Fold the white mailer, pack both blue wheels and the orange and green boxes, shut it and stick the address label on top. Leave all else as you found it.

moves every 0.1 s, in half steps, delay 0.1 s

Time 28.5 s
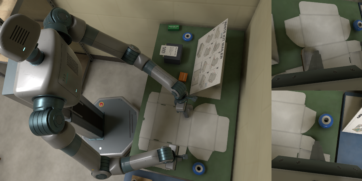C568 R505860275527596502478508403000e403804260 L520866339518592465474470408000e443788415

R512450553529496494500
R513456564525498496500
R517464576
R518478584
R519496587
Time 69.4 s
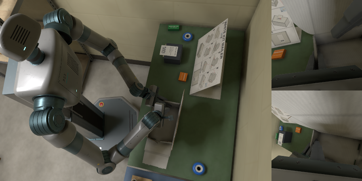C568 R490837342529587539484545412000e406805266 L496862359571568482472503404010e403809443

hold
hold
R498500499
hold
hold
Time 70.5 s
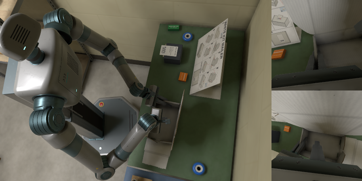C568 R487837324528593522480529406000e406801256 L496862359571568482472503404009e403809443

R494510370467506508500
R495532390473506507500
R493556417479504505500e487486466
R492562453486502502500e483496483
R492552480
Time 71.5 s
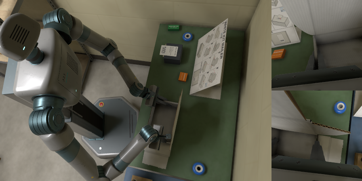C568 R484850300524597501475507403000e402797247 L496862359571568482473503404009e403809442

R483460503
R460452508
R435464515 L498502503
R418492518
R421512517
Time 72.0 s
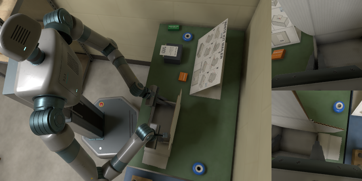C568 R479844301524597500475507403000e400797246 L496862359571568482472503404009e403809443

R449522510
R478528507
R502532501
R511534498
R510524497
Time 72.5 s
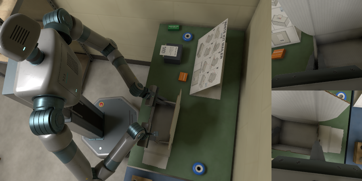C568 R469849303524597500475506403000e392799246 L496862359571568482473503404009e403809443

R503514500
R497480500
R496448495
R502440470499502502500 L500498503506500499500
R510452438495502504500e519466457 L499494504
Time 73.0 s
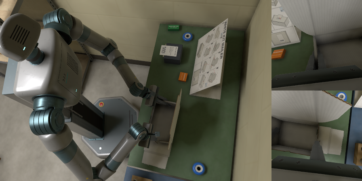C568 R470848302523597500475506403000e393798246 L496862359571568481472503404009e403809443

R515480410491502506500 L503494512
R514494402489500505500 L507494525e513492517
R510500428492500504500 L516498546e514488535
R504500463 L522498565e515484548
R501498491 L527500579e512480553
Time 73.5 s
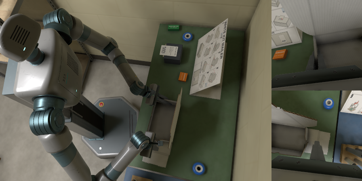C568 R473843286521598495474501403000e395791236 L497861362571568482472504404009e404808446

L528500584e512478555
L529500583
R497504500 L527498579
R499526504 L522498565
R499552509 L515500548
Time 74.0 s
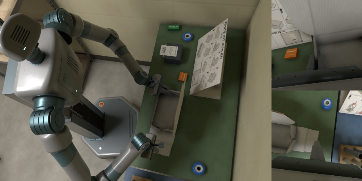C568 R473843285520598495474500403000e395791235 L504861380571568482472503404009e406802460

R499570512 L507508527
R499572512 L502514514
R500550510 L499514504
R499526504 L499510504
hold
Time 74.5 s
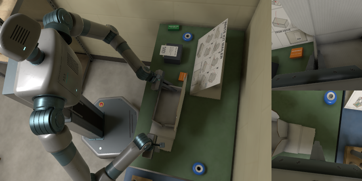C568 R473855286520598495474500403000e393794239 L506862384571568481472502404009e406802462

hold
hold
hold
R497512500500502500500
R494528501
R489540502500504500500
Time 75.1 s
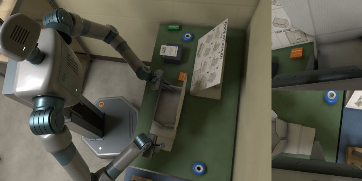C568 R473857286520598495474500403000e392795240 L506862384571568481472503404009e406802462

R489542502
R492538501
R496530499
R497518500 L496510499
R499508502
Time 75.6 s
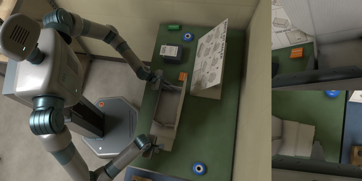C568 R472865287520598494472500404000e389796241 L506862384571568481472503404009e406802462

R502502511 L497510498
R505500521
R505498521
R503496512 L496510499
R501488506504500498500
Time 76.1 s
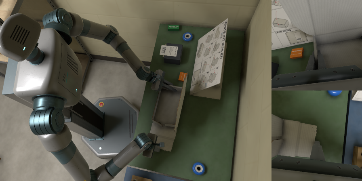C568 R472867289520598494472500404000e390798243 L506862384571568481472503404009e406802462

R501480506508500496500
R501472508512498497500
R501468508513498495500
R501466513515498496500
R503464517516498494500
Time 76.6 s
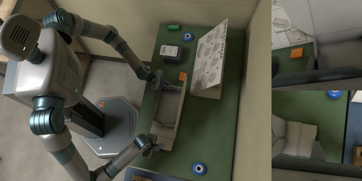C568 R473863289521598499473504404000e389796241 L507862384571567481472503404009e406802462

R503464520518498496500
R505466523518498496500
R506478529523498495500
R508490533530496492500
R509502536536496491500
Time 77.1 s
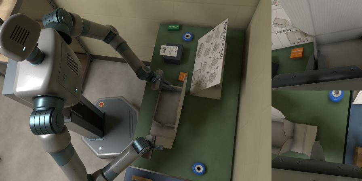C568 R474856293525596512475518405000e386794237 L507862384571567481472503404009e406802462

R509510539536496491500
R510518537536498491500
R509522536536498491500
R509528536536496491500
R507534535533496492500
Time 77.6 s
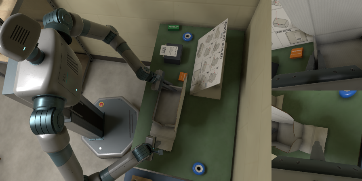C568 R476859300530588537479544413000e380794236 L506862384571567481472503404009e406802462

R507524525522498493500
R503512512512500497500
R501492508515498496500
R501480508523498495500
R500472510531496495500
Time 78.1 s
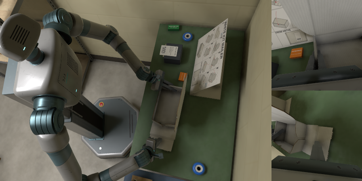C568 R477863304532581549482556419000e379795237 L506862384571567481472503404009e406802462

R502470511532496493500
R503476510523498495500
hold
hold
hold
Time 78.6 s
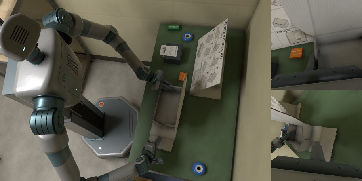C568 R478858306534569564486571431000e377793235 L506862384571567481472503404009e406802462

hold
R499496502500500500540
R499494502500500500540
R499490502500500500540
R499488504500500500513
R505480521507498497500
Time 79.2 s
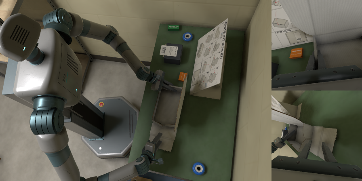C568 R478858306534569564486571431046e377793235 L506862384572567481472503404009e406802462

R513472541514498498500
R516468556
R518472564
R517478566503500500500
R514486566
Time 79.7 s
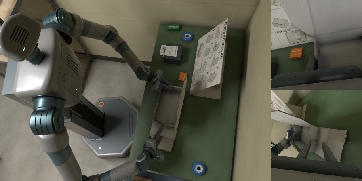C568 R480853314534564569488575435050e379795237 L506862384571567481472503404009e406802462

R512490570
R510492566498500499500
R506496556486502500500
R506496539471504499500
R504498525460508498500
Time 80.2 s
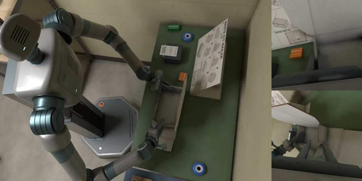C568 R484851329534567566487573433050e385801247 L506862384571567481472503404009e406802462

R503500517456510496500
R503502512455512495500
R501504508456512493500
R503504507454512492500
R502506504454512492500
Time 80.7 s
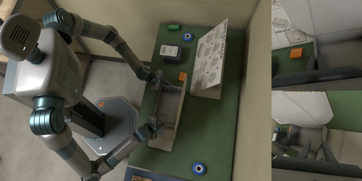C568 R484851332540583539483549414050e388806258 L506862384571567481472503404009e406802462

R502506504454512492500
R502506504455512490500
R500506503457512489500
R502506501457512489500
R502506501457512489500
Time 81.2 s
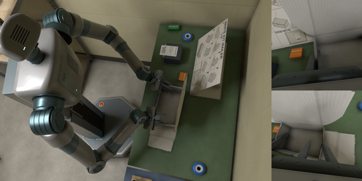C568 R485853333548587507478520405050e391811273 L506862384571567481472503404009e406802462

R500508500458512487500e515510558
R500512500467508477500
R500516497476504468500
R504516488485498470500
R507514476487494476500
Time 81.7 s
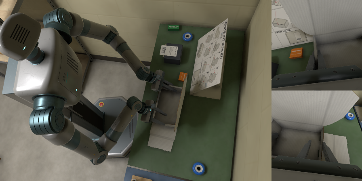C568 R486855333558580483472500404050e391812280 L506862384571567481472503404009e406802462

R514514466490492483500
R518514464490492486500
R514512473494492491500
hold
hold
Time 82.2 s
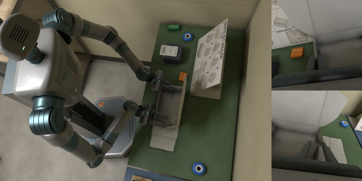C568 R487856327570568479476494403050e387812275 L506862384572568483474504403010e406802461

hold
hold
R503510500503500502460
R503510500503498502460
R503510500503498502470
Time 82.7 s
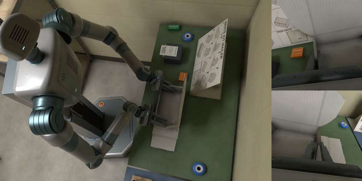C568 R488856327571567478476494403010e387812275 L507862385572568484475504403010e406802460

hold
hold
hold
R504514498
R504518498
hold
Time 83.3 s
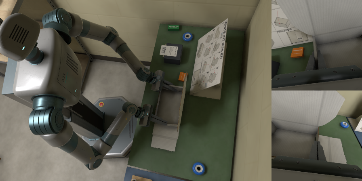C568 R488856327572567480477496403002e387812274 L507862385572568485475504403010e406802460

R504520498
hold
hold
R493510500498500506524
R482498502
R472488505e493502503
